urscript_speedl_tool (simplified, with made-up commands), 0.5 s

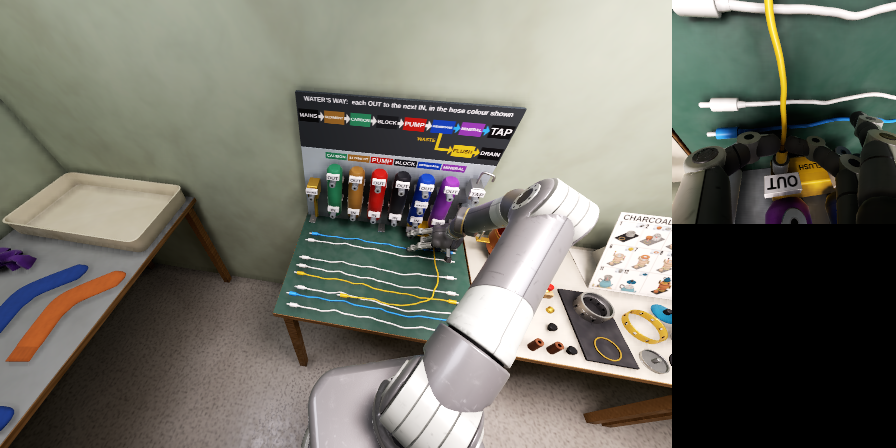R 404 903 681, -9 94 34, -97 -15 18, 3, tips 0 -16 158, 30 95 177, 0 10 160, -30 106 171. Base. Head -8 48. Camera 1711, 0 74 67, 100 0 0

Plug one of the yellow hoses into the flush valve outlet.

speedl(in_tool([0.000, 0.000, 0.000, 0.00, 0.00, 0.00]), a=5)
rq_move(250)
set_thumb([0.000, -0.010, 0.004])
set_index([0.000, 0.032, -0.017])
set_middle([0.000, 0.014, 0.006])
set_ring([0.000, 0.023, -0.015])
set_base([-0.001, 0.000, -0.001])
set_head([0.00, 0.00])
